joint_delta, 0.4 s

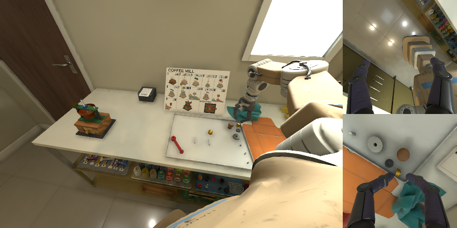R joints 98 73 -122 47 -73 18 78, 280 -693 75, 0 0 -100, 98 -20 0, 25, tips 0 -21 146, 0 21 147. L joints 169 22 -142 99 -78 65 -131, 317 297 438, 0 0 -100, 0 -100 0, 126, tips 0 75 146, 0 -74 147. Torso joints 515. Base. Head -36 42. Camera 87 -51 591, 60 -43 -67, -58 -81 0

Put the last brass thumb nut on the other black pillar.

R442499525453522523604501t500500500i500500500 L500500499500500500499500 B500500500
